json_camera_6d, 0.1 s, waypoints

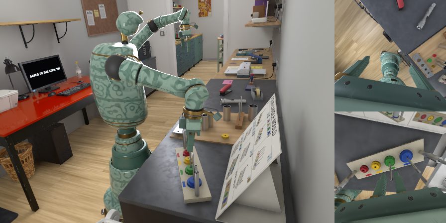R 83 128 826, -5 93 37, -1 37 -93, 22. L 125 -417 1497, 8 92 38, 24 36 -90, 110. Base. Camera 569, -8 -92 -38
{"right": {"position": [0.083, 0.128, 0.826], "rotation": [0.999, 0.050, 0.012, -0.008, 0.375, -0.927], "gripper": 0.022}, "left": {"position": [0.125, -0.417, 1.497], "rotation": [0.967, -0.168, 0.192, 0.241, 0.355, -0.903], "gripper": 0.110}, "base": [0.000, 0.000, 0.000]}

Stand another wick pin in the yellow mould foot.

{"right": {"position": [0.120, 0.066, 0.856], "rotation": [0.993, -0.003, 0.122, 0.115, 0.366, -0.924], "gripper": 0.025}, "left": {"position": [0.125, -0.417, 1.497], "rotation": [0.967, -0.169, 0.191, 0.241, 0.354, -0.904], "gripper": 0.110}, "base": [0.000, 0.000, 0.000]}
